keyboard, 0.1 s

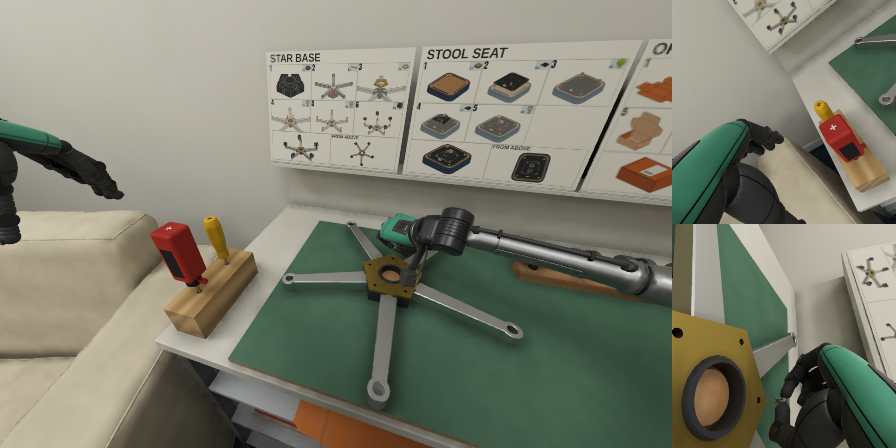R 153 368 454, 25 85 47, -74 -14 66, 0, tips 18 35 106, 19 56 108, 7 44 68, -10 41 60, -21 40 54. L -363 148 265, 1 100 0, -20 0 -98, 96, tips 15 12 123, 21 -106 124, 4 -106 125, -13 -107 122, -28 -104 102. Base. Head 0 20. Camera 433, 0 54 84, 100 0 0

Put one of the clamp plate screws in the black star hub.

R> a1 f1 s3 i2 q2 l2
